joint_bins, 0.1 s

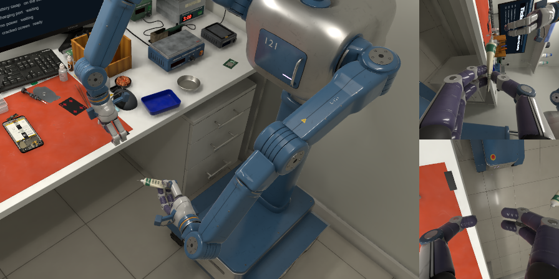R joints 122 15 90 0 -40 -95, 533 -278 873, -14 17 -98, 14 98 15, 37, tips 0 -28 130, 12 27 131, -12 27 131. L joints 78 -6 45 74 -87 22, 518 -57 832, -31 -94 -16, -21 -10 97, 2, tips 0 10 145, 12 -10 147, -12 -7 146. Torso joints 765. Camera 1041 473 1804, -56 -43 -71, -69 71 12

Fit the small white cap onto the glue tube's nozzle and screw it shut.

132 143 135 104 135 118 76 128 128 128 128 128 128 128 128 128 127 129 128 126 123 108 0 128 128 128 128 128 128 128 128 128 128
